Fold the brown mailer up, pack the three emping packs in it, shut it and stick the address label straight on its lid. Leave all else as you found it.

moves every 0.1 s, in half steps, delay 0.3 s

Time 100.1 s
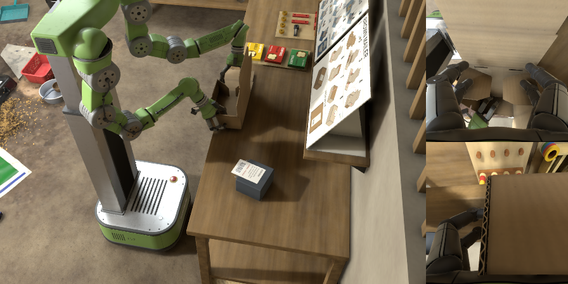C550 R500869588556582487524500597006t519487628i518509627m482509629r482488630e404823548 L513862645490590457597500476099t518558647i518443646m482446647r482554647e447810648

L496498490m500496499r500504499
Lm500496499r500504499
Lm500495499r500505499
hold
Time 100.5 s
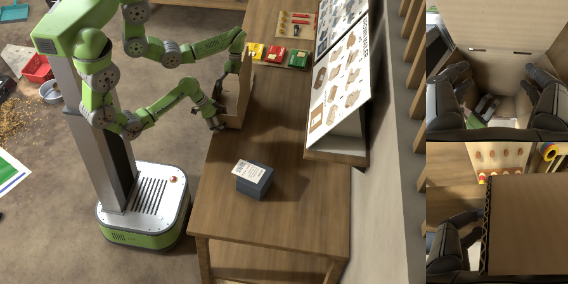C550 R500869588556582487524500597006t519487628i518509627m482509629r482488630e404823549 L511862636490591459597500477099t518558647i518443646m482445647r482555647e442813644

Lm500495499r500505499
Lm500495499r500506499
L506496522m500494499
L515492553r500506499
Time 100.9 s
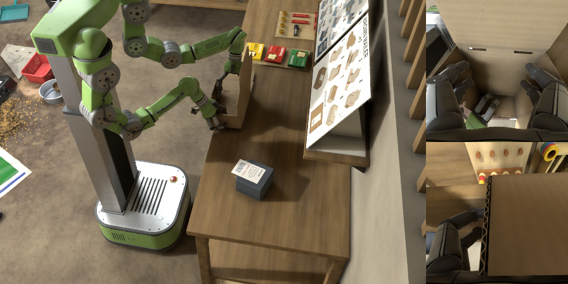C550 R500869588556582487524500597006t519487628i518509627m482509629r482488630e404823549 L511862635490591459597500476098t518557647i518443646m482444647r482555647e442813644

R497500500499500501500 L522488576r500506499
R497500500500498503500i500495496 L525488582t500498500i500502500m500499500r500502499
R497498500501498504500 L525482585t500494500i500506500m500505500r500496500
R496500498502496506500t500503499i500495497m500490494r500512494 L522474588t500495500r500494500
